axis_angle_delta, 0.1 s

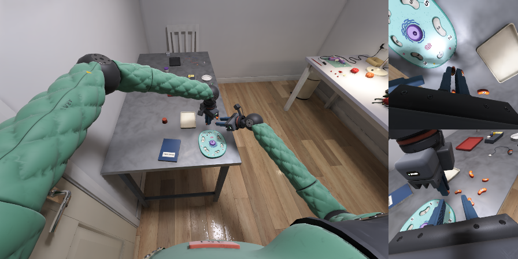R 753 -287 94, 64 57 -52, 66 -75 0, 38. L 787 -225 68, 0 0 -100, 88 47 -1, 11. Camera 141 -20 769, 65 -12 -75, -18 -98 0

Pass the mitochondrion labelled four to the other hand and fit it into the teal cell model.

right position: -1.7 -4.8 1.7; rotation: -0.65 0.75 0.13 4.7
left position: -3.2 -1.6 -1.0; rotation: 0.00 -0.02 -1.00 15.7; gripper: 0.9
